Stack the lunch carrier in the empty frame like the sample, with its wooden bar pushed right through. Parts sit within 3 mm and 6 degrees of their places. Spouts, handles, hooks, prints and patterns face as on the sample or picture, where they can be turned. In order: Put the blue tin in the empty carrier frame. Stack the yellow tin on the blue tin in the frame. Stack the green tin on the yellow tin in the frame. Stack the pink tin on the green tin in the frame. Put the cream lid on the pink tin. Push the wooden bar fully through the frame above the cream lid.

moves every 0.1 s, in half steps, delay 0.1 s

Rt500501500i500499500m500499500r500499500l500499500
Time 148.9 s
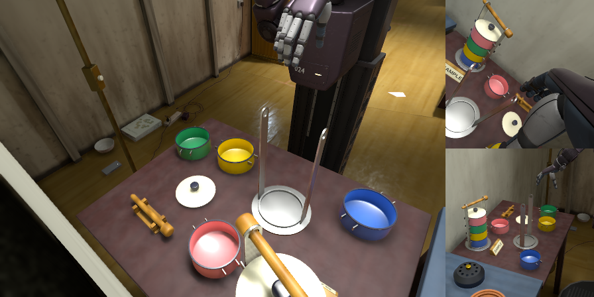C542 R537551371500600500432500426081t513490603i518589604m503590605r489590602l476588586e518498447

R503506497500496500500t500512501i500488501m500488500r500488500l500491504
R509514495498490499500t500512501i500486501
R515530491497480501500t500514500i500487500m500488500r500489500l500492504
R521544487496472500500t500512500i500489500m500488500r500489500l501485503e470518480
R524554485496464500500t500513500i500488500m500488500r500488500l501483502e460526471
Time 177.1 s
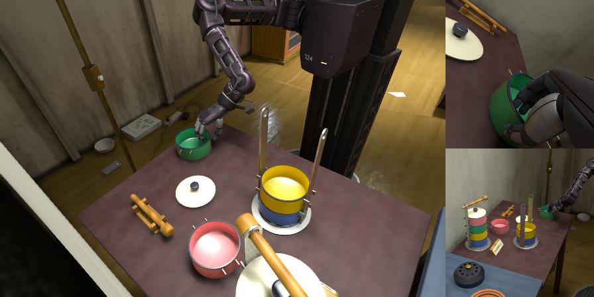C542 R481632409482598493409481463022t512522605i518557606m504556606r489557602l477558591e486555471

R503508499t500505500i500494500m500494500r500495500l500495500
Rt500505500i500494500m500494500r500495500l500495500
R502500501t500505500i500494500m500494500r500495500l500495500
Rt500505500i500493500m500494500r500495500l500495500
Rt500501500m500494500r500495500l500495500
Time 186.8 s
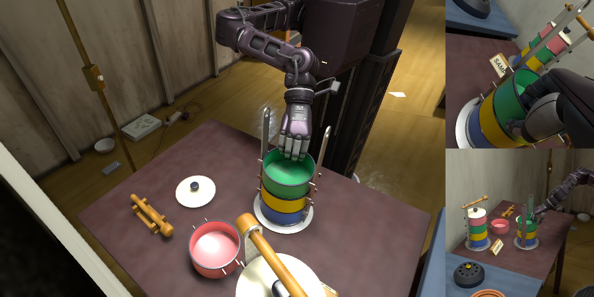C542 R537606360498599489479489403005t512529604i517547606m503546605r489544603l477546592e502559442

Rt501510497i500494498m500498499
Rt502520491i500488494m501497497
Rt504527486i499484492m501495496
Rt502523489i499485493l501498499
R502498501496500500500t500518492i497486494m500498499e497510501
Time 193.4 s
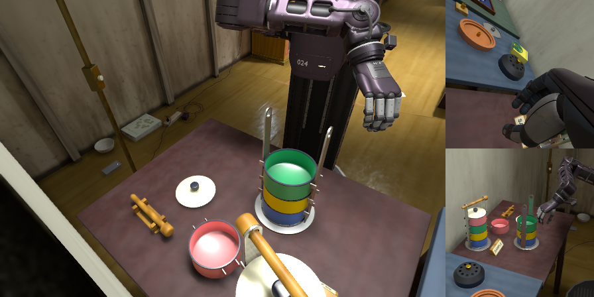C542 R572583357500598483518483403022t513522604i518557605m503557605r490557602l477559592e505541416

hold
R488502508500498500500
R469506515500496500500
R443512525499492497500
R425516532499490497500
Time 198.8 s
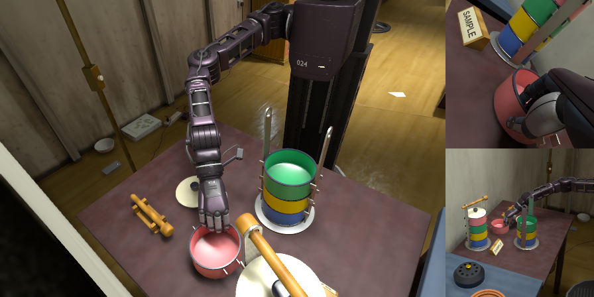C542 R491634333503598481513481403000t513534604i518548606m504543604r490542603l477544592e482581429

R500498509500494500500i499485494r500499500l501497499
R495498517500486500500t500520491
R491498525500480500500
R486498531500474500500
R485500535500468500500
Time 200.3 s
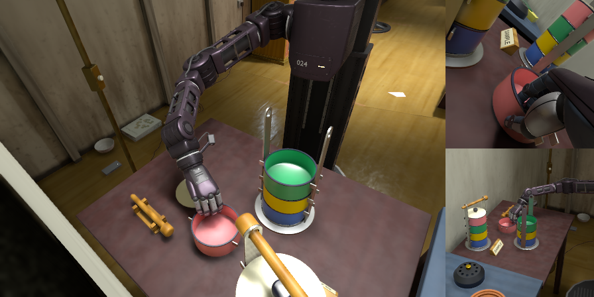C542 R486634345509598483548481414006t515530604i521551606m504545604r490545603l479546592e478587436

Rt498495500i498503499m499507501r500507500
Rt498499500i497499499r500505500
Rl499500500
Rm500501500
hold
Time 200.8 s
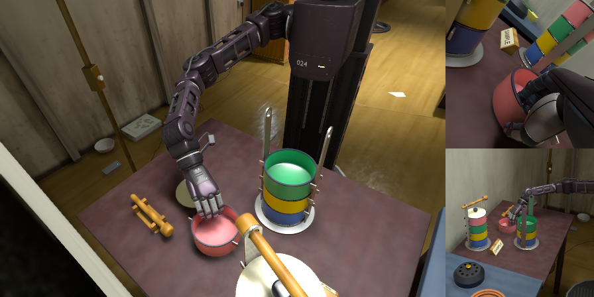C542 R486634345509598483548481414018t513524605i518555605m503554605r490555603l477557592e478587436

hold
R504500500500502500500
R506500501500508500500
R511500500502518501500e488484512
R515498500501528503500
R520498500499536502500
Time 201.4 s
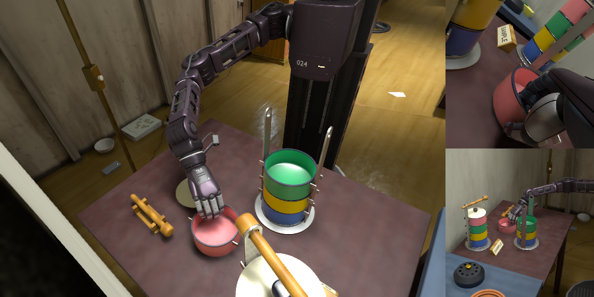C542 R487634345507598483538482409018t513524605i518555605m503554605r490555603l477557592e476584438

R522498499500540500500
R522498499500540500500
R521498496500536500500
R517498497499530497500
R512498497499522497500
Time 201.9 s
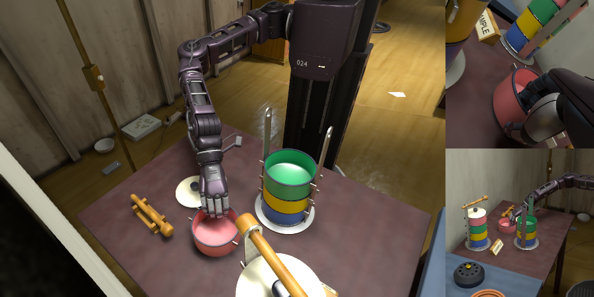C542 R492634344501598482509481402018t513524605i518555605m503554605r490555603l477557592e474577438

R508498497498514499500
hold
Re501494498
hold
R502498501
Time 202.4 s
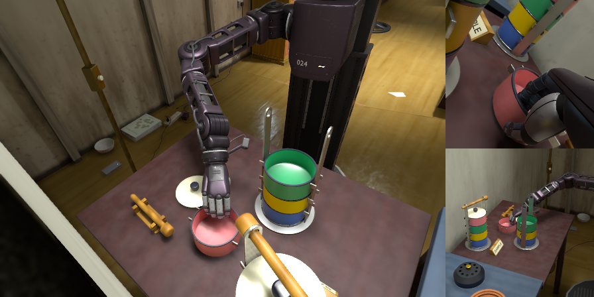C542 R492634344501598481503481402018t513524605i518555605m504554605r490555603l477557592e474577438

hold
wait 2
R504500502502498501500
R504500502502496501500t500505500i500496500m500496500r500494500l500495500
R504500502
R504500502500498500500t500505500i500496500m500496500r500494500l500494500
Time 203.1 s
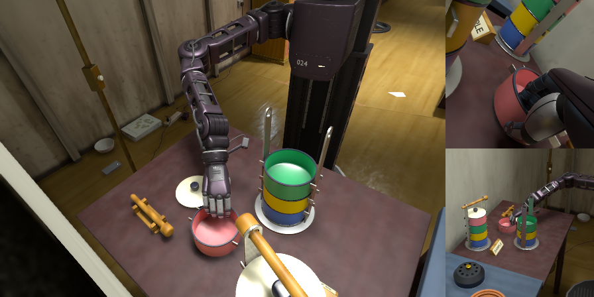C542 R493634344501598481505481402012t513528605i518552605m504551605r490551603l477553592e474577437

Rt500505500i500495500m500496500r500494499l500494500
Rt500505500m500496500r500494500l500494500
Rt500505500i500495500m500495500r500494500l500494500
Rt500500499i500499500m500495500
Ri500500499m500495500
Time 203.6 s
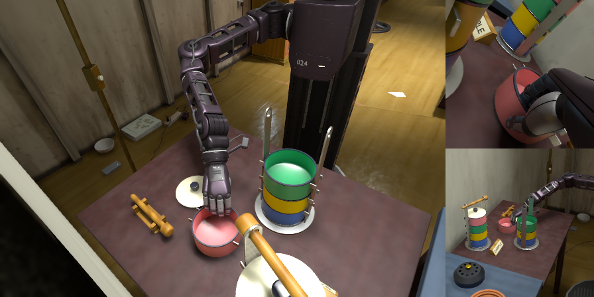C542 R493634344501598481505481402003t513532605i518548606m504545605r490543603l476545592e474577438

Rt500510497i499495498m500500499r500498500
Rt502523492i499488496m500498498l500499500
R502498501t504532484i499483493m500495496l501498499
Rt504531482i499480491r501495497l501497499
R502488501t503529483i499479490m501493496r501494497
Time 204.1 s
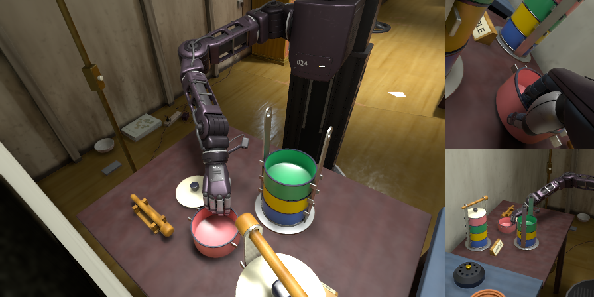C542 R493634344501598482505482402000t514537604i516548606m503543604r490541603l477543592e474577438

R504472500i500478490r501494497
R509446500t501528484m501494497r501496498l500499500
R516420498499498502500t500529483l499499500
R525402498499496502500
R537392496500494500500
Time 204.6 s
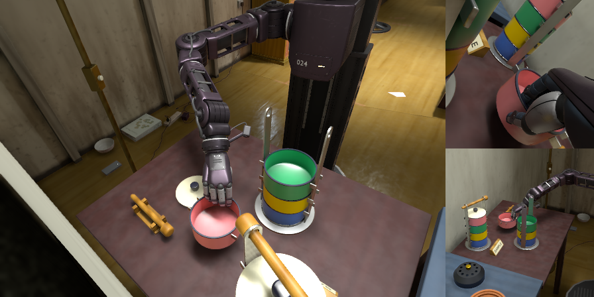C542 R495620344501598481506481402000t516536604i518548606m504542604r490540602l477542592e473570438

R544388495500494500500e506432496
R545386496500494500500
R545388496500494500500
R546388494500494500500
R546388494498494499500t499529483m500495497
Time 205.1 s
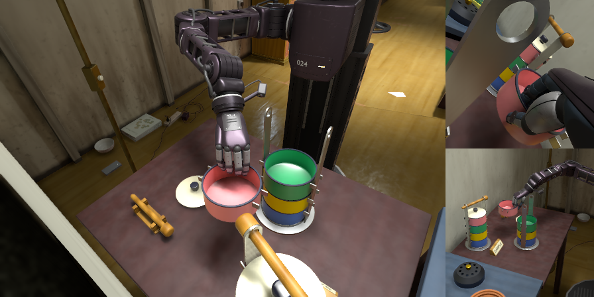C542 R506592343502598482511481402000t516536604i518548606m504542604r490540602l477542592e476554436

R547390497498494499500e525440489
R552394506
R560398518500500500500
R569410533500508500500
R577428549500514500500t498528483
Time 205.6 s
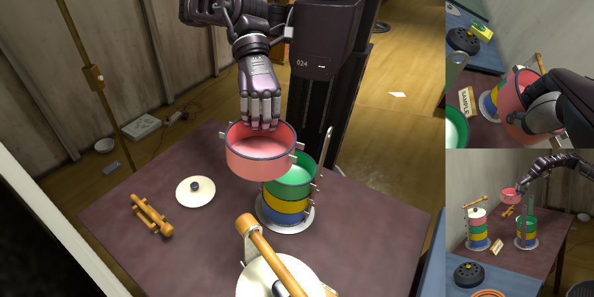C542 R519567346503598481512481403000t515536604i518548606m504542604r490540602l477542592e482540435

R580444562500516500500
R577460567500518500500e522440520
R564474559500516500500e523448517
R547484543500512500500
R529490524500508500500
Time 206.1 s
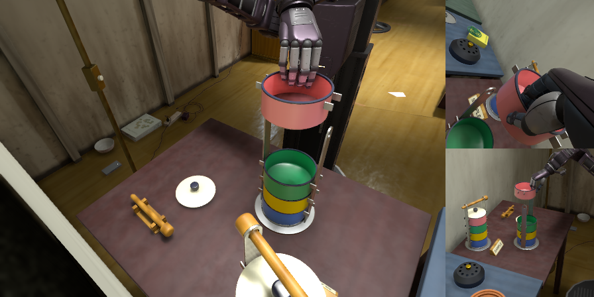C542 R535558360500598480498480402000t515536604i518548606m504542604r490540602l477542592e487527439

hold
R505498502t497528484i498479489
hold
hold
hold
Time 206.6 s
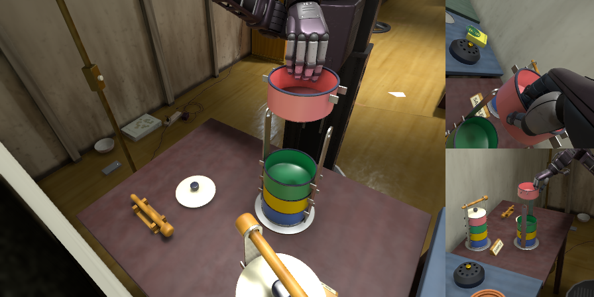C542 R537557361500598481497481402000t515536604i518547606m504542603r490540602l477542592e488526439

R502512501500496500500
R499524502500492500500
R499530502500490500500
R499530502
R502530501500496500500
R504528502
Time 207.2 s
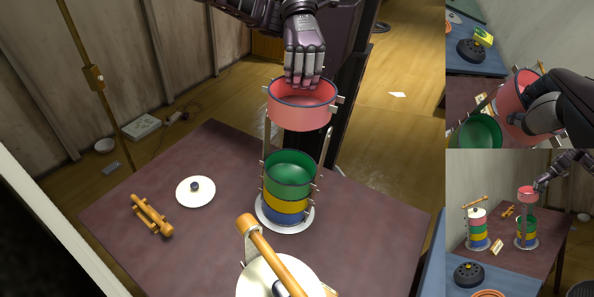C542 R536563361501598481502481402000t515536604i518547606m504542603r490540602l477542592e485530439

R504526502
R502522501t496528484m500496498l500498499
R503514499
hold
hold
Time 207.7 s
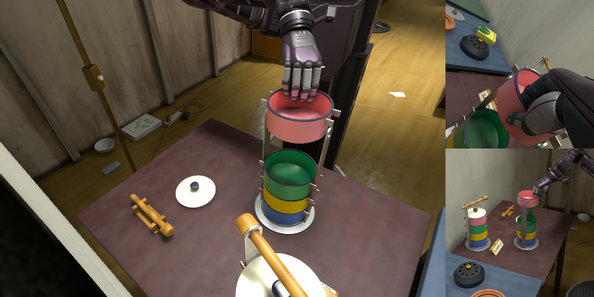C542 R536569361501598481503481402000t515536604i518547606m504542604r490540602l477542591e484532438

hold
R504508502
R504520502500502500500
R502530501
R502530501e497508497
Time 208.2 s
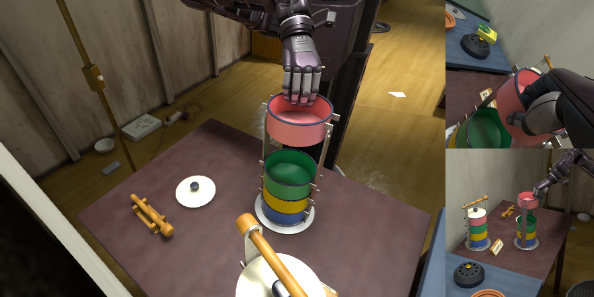C542 R536572361501598481502481402000t515536604i518547606m504542604r490540602l477542591e483534437

R502532501t495528484
R504534502
R504542502
R503550499
R503556499
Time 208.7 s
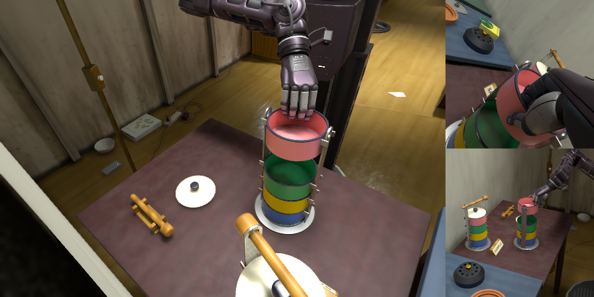C542 R536582361501598481502481402000t514535604i518547606m504542604r490540602l477542591e482539435

R503556499
R502550501
R502544501e497522492
R502534501
R504526502t498521490i498484493m500497499r500497499l500499500
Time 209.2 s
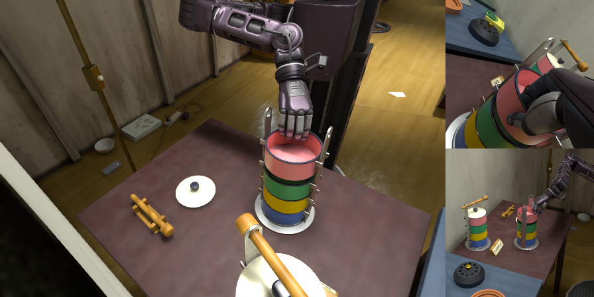C542 R536594361501598481502481402000t514535604i518547606m504542604r490540602l477542591e481545433

R502516501t498508497i500494498m500499499r500499500
Rt500499500i502501500m500501500r500501500l500501500
Rt500496500i504504500m500503500r500504500l500503500
Rt500495500i501505500m500505500r500505500l500505500
Rt499487500i501510500m500512501r500518501l499514500
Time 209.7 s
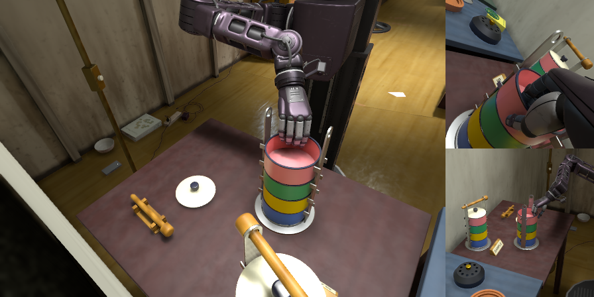C542 R536596361501598481502481402002t515533604i518550606m504545604r490542602l477544592e481547433

Rt498489500i500508500r500514501l499513500
Rt499493500i500503500r500509499l500509500
Rt499498500r500502499l500504500
R502492501m500501500l500502500
R504474502
